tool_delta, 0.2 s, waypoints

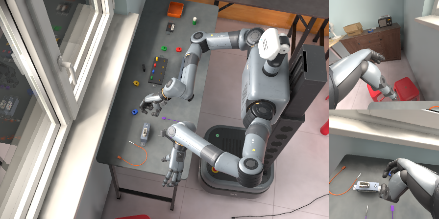R -21 1663 908, -8 91 -41, -86 14 49, 8, tips 17 29 107, 25 64 109, 6 44 75, -13 40 67. L 53 1623 597, -40 91 -12, -11 8 99, 96, tips 17 13 122, 29 -106 123, 6 -107 125, -18 -107 121. Base. Camera 1776, 3 87 49, 100 -3 0

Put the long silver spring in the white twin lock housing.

R500503515500500500501t500500500i500500500m500500500r500500500 L500500500 B500500500
